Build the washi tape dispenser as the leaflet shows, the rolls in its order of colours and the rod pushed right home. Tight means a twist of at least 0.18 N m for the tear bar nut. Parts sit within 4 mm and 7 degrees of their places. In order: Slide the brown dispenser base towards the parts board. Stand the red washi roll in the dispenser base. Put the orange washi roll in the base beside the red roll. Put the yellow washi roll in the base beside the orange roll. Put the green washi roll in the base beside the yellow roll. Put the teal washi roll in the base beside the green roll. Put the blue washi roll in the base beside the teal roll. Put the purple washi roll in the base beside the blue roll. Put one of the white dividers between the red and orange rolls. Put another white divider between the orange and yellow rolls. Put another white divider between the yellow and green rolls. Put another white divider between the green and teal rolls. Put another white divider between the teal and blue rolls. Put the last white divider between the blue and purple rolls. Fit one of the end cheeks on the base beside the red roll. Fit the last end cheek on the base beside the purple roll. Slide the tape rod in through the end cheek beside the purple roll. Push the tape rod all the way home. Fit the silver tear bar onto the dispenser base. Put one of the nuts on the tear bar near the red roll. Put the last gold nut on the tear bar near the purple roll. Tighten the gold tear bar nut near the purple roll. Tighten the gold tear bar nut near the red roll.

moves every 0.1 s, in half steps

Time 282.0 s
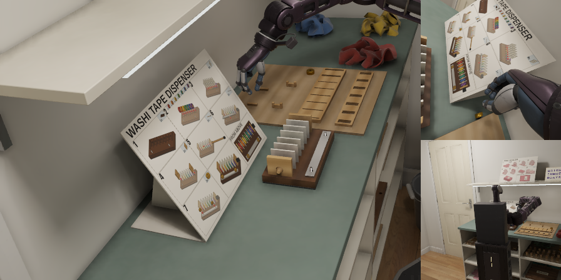C532 R510659560500600501406500467012t513528604i520552605m505552605r492533553l482533548e593610595

Rr500500502l500500501
Rl500500501
R502500499500502500500t500492500i500507500m500508500l500500501
R503504505500508500500t500490500i500510500m500510500l501500502
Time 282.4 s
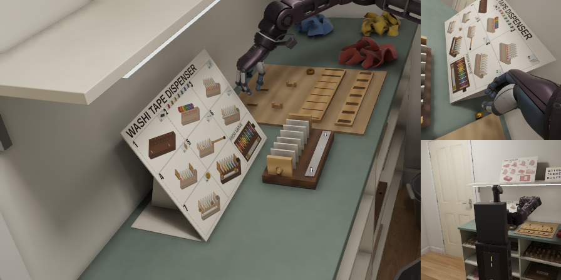C532 R510660561500600501405500467017t512525605i520554605m505554605r492533555l482533549e593611595

R502508515500518500500
R501516529500534500500
R503524538500544500500
R503530536500550500500
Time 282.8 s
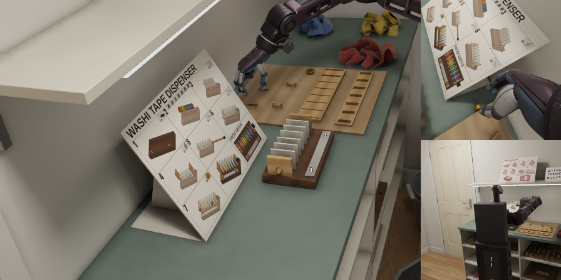C532 R510663567500600500401500489033t512517605i520562605m505562605r492533555l482533550e594609596

R502532532500550502500
R502532525500542502500e494492490
R503538521500532500500
R503554521500518500500
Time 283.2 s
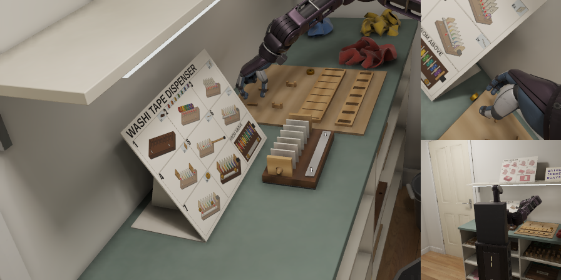C532 R510671573500600500402500521034t512516605i520562605m505562605r492533555l482533550e593608595

R503566519e496548515
R503554513e497544514
R501534504e497526505
R501514496e498512501
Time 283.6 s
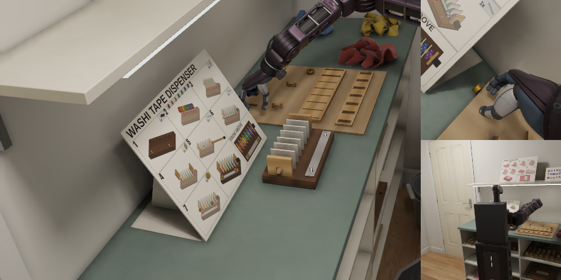C532 R510683576500600500403500523034t512516605i520562605m505562605r492533555l482533550e592616597

hold
hold
hold
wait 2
R500510498
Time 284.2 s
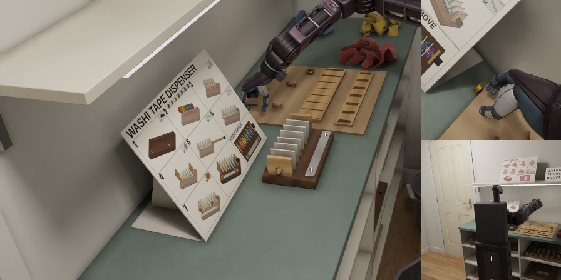C532 R510683576500600500403500523034t512516605i520562605m505562605r492533555l482533550e592617597

R500522498502500499500
R497524495
R496518493
R495508488
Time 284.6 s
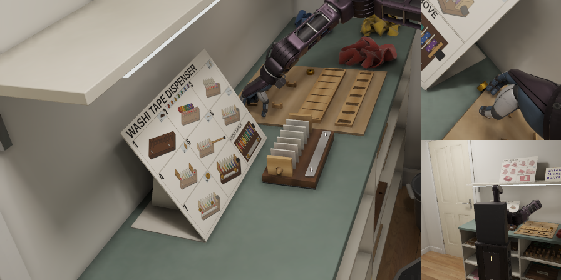C532 R510688576500600501403500523034t512516605i520562605m505562605r492533555l482533550e590620596

R495500486
R497496487
R497496487
R497496487
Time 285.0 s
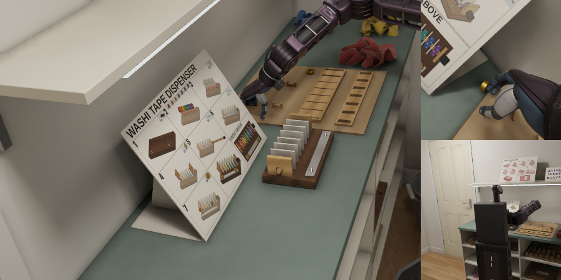C532 R508688573500600501403500523034t512516605i520562605m505562605r492533555l482533550e589620594

R497494489
R498486491
R496478493
R483484487
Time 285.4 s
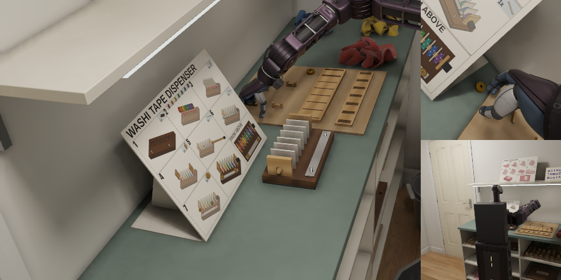C532 R508686572500600501403500523034t512516605i520562605m505562605r492533555l482533550e589619593

R469492484
R469502484
R474504487
R487502493
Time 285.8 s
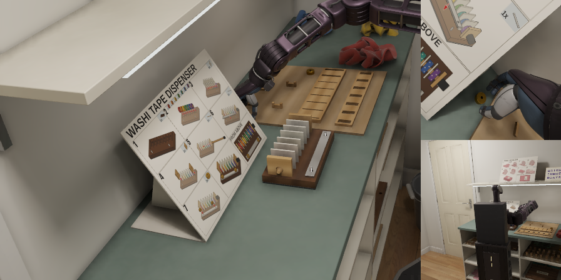C532 R501685569501600500403501523034t512516605i520562605m505562605r492533555l482533550e584621588

R497500497
hold
hold
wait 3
R499508498
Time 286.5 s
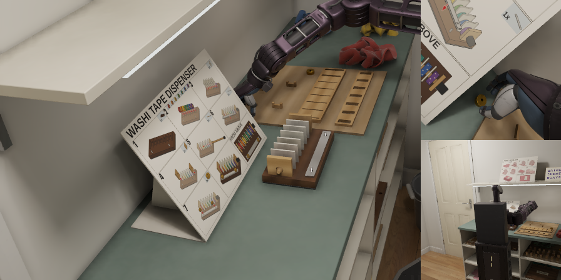C532 R500685569500600501403500523034t512516605i520562605m505562605r492533555l482533550e584622587

R497520497500500502500e492508492
R497526495
R499522496
R500514498
